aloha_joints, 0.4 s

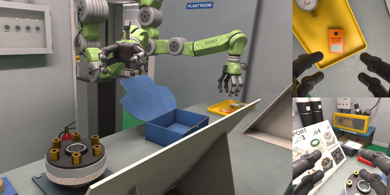R joints 8 -21 58 92 107 82 -76, 547 -442 1182, 55 -79 -26, -82 -57 0, 60, tips 19 -38 147, 18 37 147, -18 37 146, -18 -38 146. L joints 8 6 77 23 130 135 -89, 570 267 1003, 0 -1 -100, 86 -51 0, 57, tips 19 36 146, 18 -36 147, -18 -37 147, -18 37 147. Torso joints 769. Base. Camera 1008 -846 1269, -64 72 -27, 74 67 5
[0.144, 0.112, 1.344, 0.397, 2.271, 2.355, -1.551, 0.45, 0.019, 0.036, 0.146, 0.018, -0.036, 0.147, -0.018, -0.037, 0.147, -0.018, 0.037, 0.147, 0.138, -0.375, 1.012, 1.606, 1.870, 1.429, -1.319, 0.47, 0.019, -0.038, 0.147, 0.018, 0.037, 0.147, -0.018, 0.037, 0.146, -0.018, -0.038, 0.146, 0.769, 0.000, 0.000, 0.000]

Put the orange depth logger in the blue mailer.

[0.158, 0.092, 1.272, 0.446, 2.320, 2.280, -1.506, 0.45, 0.019, 0.036, 0.146, 0.018, -0.036, 0.147, -0.018, -0.037, 0.147, -0.018, 0.037, 0.147, 0.139, -0.375, 1.012, 1.605, 1.870, 1.429, -1.319, 0.48, 0.019, -0.038, 0.147, 0.018, 0.037, 0.147, -0.018, 0.037, 0.146, -0.018, -0.037, 0.147, 0.769, 0.000, 0.000, 0.000]
